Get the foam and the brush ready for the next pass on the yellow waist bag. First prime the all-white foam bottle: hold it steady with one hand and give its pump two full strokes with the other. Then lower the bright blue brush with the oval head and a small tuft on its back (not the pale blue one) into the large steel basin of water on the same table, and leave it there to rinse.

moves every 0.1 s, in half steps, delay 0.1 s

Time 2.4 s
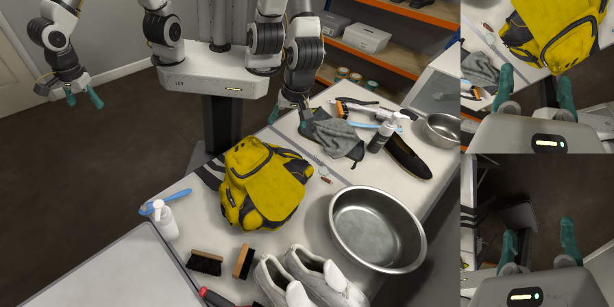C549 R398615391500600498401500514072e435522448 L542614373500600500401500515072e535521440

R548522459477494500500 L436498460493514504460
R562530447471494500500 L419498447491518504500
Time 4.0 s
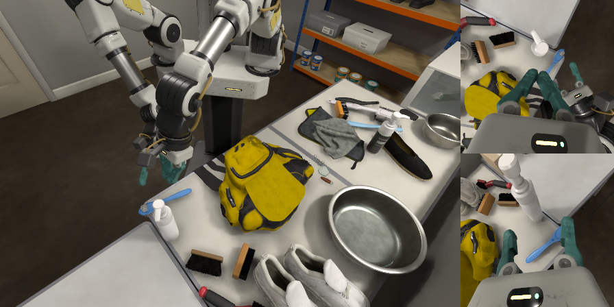C549 R458644338509555417401500489072e416552414 L465614323478595476426499567000e516544402

R520506489490498499500 L478496488495506503500
R509500498496498501500
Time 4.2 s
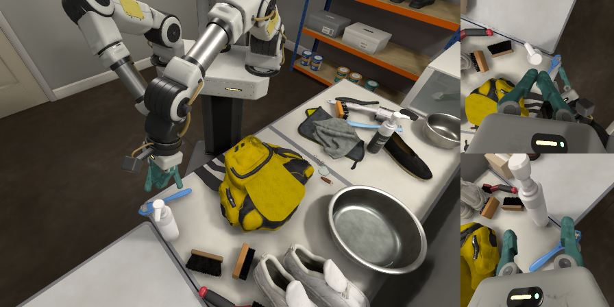C549 R459644337510553416401500489072e417555412 L463613322477594476427500568000e515546401

hold
hold
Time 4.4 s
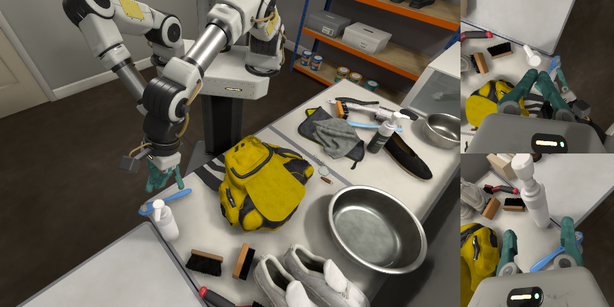C549 R460644337510553416401500488072e417555412 L463613322477594475427500568000e515546401

hold
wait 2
R501496502 L503496503
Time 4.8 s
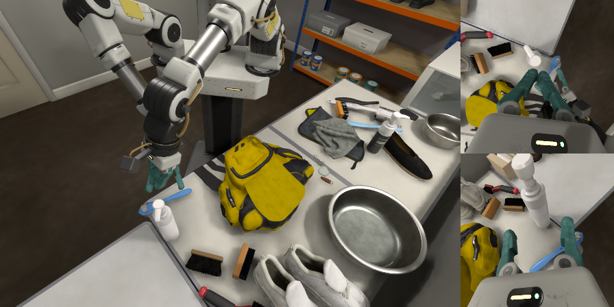C549 R459644337510553416401500488072e417555412 L463613322477594475427500568000e515546401

hold
hold
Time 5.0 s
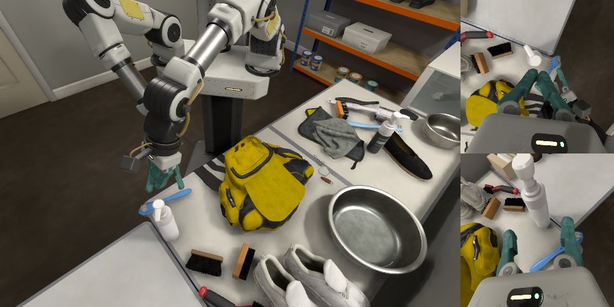C549 R460644337510553416401500488072e417555412 L464613322477594475427500568000e515546401

hold
R501506488 L498506499
R504514472 L496512499
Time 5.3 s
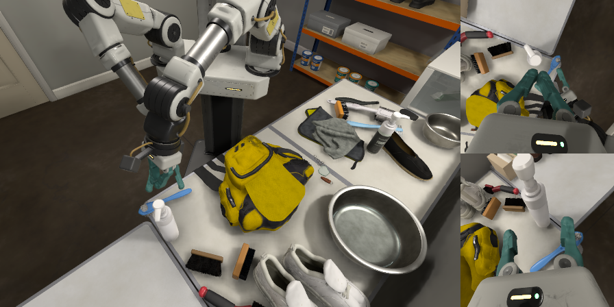C549 R460644337510553416401500488072e417555411 L464613322477594475427500568000e515546401

R506524456 L497520497
R506530448e507548473 L497526497
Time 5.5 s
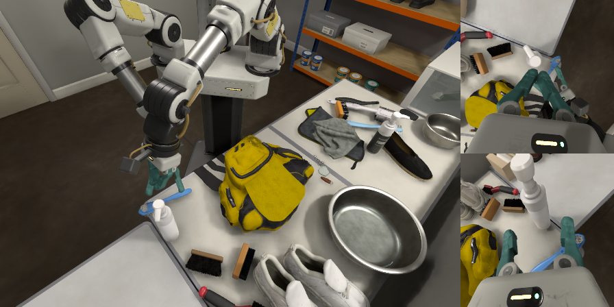C549 R460646333510553416401500488072e418559409 L463615322477594475427500568000e514548400

R506530448 L495530496
R506526454 L493530496
